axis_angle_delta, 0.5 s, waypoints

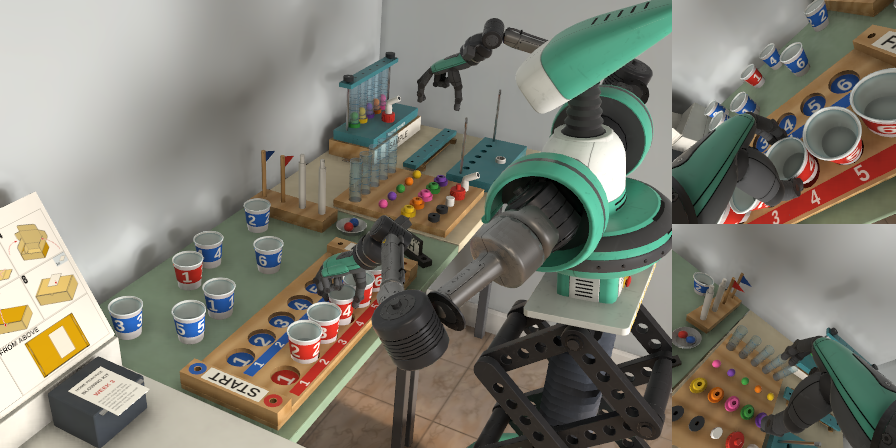R 491 -423 308, 6 0 -100, 100 0 6, 82, tips 15 -1 124, 24 95 125, 6 95 126, -10 41 66, -22 39 60. L 439 173 71, 3 1 -100, -100 0 -3, 46, tips 17 -15 124, 24 -76 126, 6 -76 125, -10 -43 56, -22 -42 51. Base. Camera -199 1362 998, 42 -77 -49, -87 -49 2

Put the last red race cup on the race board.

right position: 0.0 0.0 0.0; gripper: 8.2; thumb: 0.0 0.0 0.0; index: 0.0 0.0 0.1; middle: 0.0 0.0 0.0; ring: 0.0 0.0 0.0; little: 0.0 0.0 0.0
left position: -0.1 0.3 -0.3; rotation: 0.51 0.69 0.51 0.3; gripper: 8.3; thumb: -0.2 1.6 0.1; index: 0.0 -1.9 -0.1; middle: 0.0 -1.9 0.0; ring: 0.0 0.2 0.8; little: 0.1 0.2 0.9
base: 0.0 0.0 0.0
